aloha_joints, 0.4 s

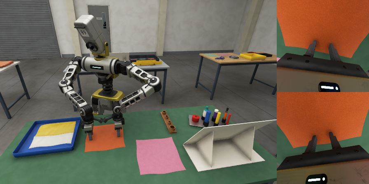R joints 71 -14 -97 51 77 -77 -52, 447 114 13, 0 0 -100, 88 48 0, 42. L joints 76 63 -106 113 71 -66 -7, 360 277 13, 0 0 -100, -88 -48 0, 42. Torso joints 483. Base. Camera 1097 652 738, -85 -27 -44, -30 95 1
[1.319, 1.106, -1.857, 1.976, 1.243, -1.154, -0.117, 0.38, 1.241, -0.236, -1.691, 0.881, 1.340, -1.342, -0.907, 0.38, 0.483, 0.000, 0.000, 0.000]

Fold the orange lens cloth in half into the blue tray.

[1.314, 1.103, -1.859, 1.969, 1.240, -1.148, -0.117, 0.34, 1.237, -0.242, -1.691, 0.868, 1.340, -1.339, -0.915, 0.33, 0.482, 0.000, 0.000, 0.000]
